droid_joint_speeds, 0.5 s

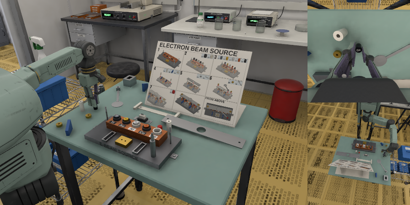R joints -69 100 87 72 81 96 86, 746 326 41, 0 0 -100, 100 0 0, 18. Torso joints 617. Base. Camera 40 -482 595, 72 49 -49, 54 -84 -5

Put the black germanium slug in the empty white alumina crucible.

[-0.01, 0.13, -0.11, 0.15, -0.12, 0.10, -0.18, 0.87, 0.000, 0.000, 0.000, 0.000]
